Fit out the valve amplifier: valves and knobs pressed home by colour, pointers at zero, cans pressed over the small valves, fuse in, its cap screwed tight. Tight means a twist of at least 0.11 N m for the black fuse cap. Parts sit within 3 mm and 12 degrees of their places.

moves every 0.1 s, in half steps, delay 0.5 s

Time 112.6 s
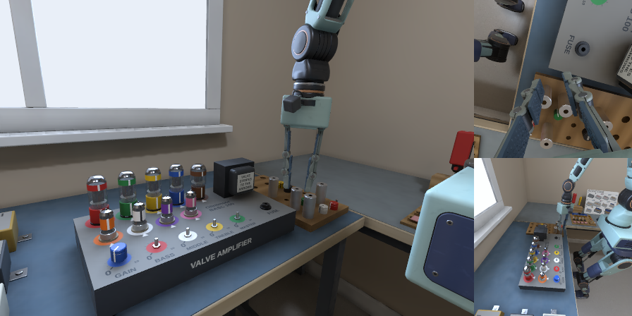C514 R541539380500600499405500532033e558394339

R519522514
R502516504
hold
hold
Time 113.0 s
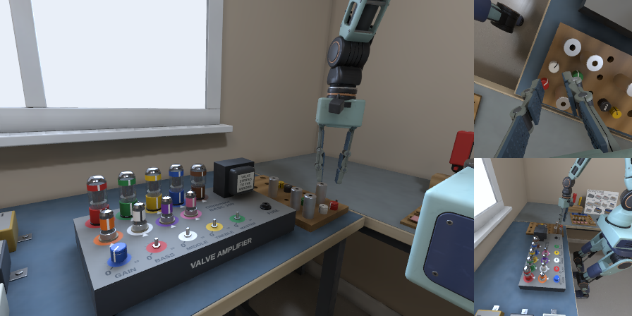C514 R564540395500600500402500520033e570397347

hold
hold
R499518498
R498538496
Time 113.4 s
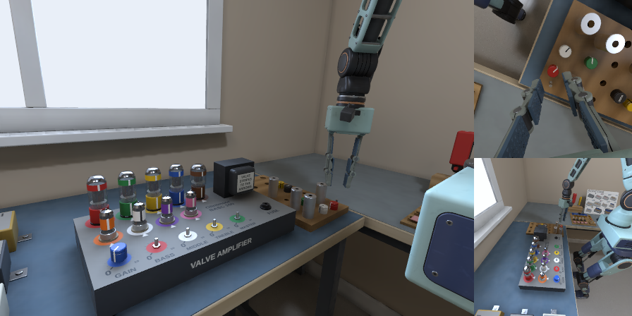C514 R570544399500600500402500519033e572400353

R499550498
R500552500
R500544500
R500532500
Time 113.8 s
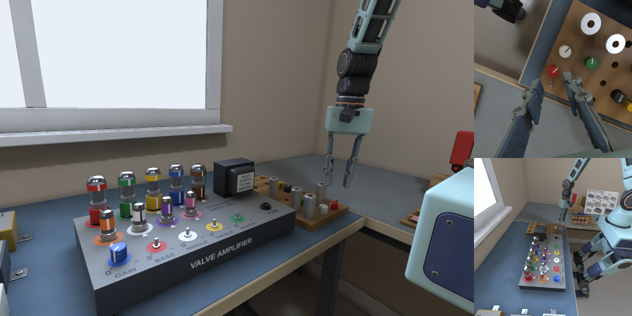C514 R570546399500600500402500519033e572401354

R500520500
R500510500500500500476
R500504500
hold
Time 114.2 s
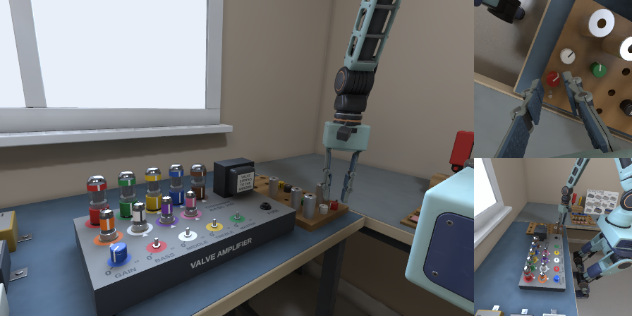C514 R570555398500600500402500519033e572405360

hold
hold
hold
R500496500
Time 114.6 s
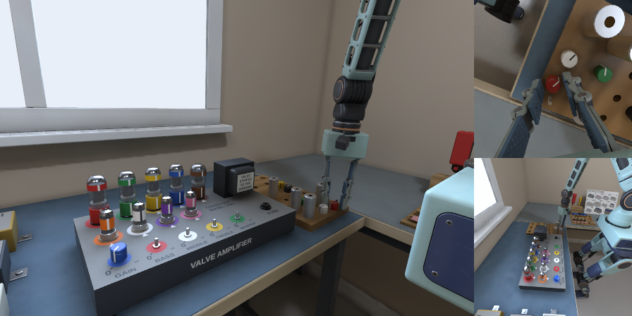C514 R570559398500600500402500519023e571409364

R500478500
R500454500
R499422498
R494398496500498500500
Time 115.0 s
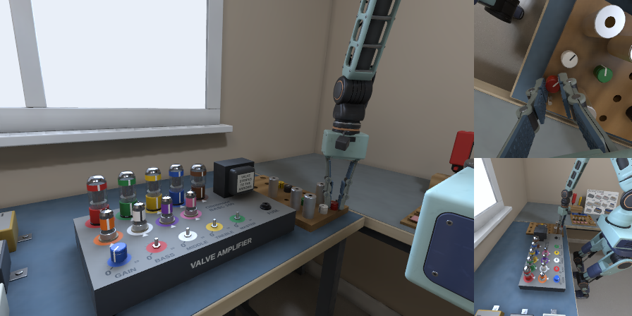C514 R570559398500600500402500519020e571409364

R468394481498494501500
R438412461497486499500
R411444444499474498500
R397476435500464500500
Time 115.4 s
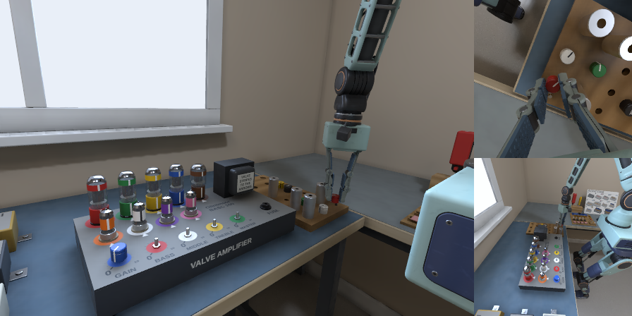C514 R570552398500600500402500519020e572405360

R390498429498458501500
R390508429498456501500
R388512430498456501500
R390512429498458501500
